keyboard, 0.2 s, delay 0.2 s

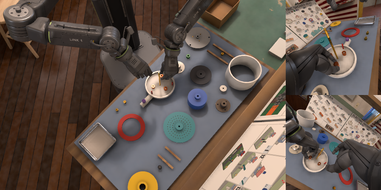R -85 865 448, 12 98 13, 73 0 -69, 26, tips 13 13 104, 13 65 105, 5 37 62, -8 34 55, -18 33 50. L -20 994 483, -37 93 -6, -16 0 99, 6, tips 13 -24 105, 14 -48 106, 5 -37 56, -8 -36 49, -18 -35 45. Base. Camera 1904, -10 92 37, 99 11 0

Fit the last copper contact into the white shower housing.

L> a1 f6 x6
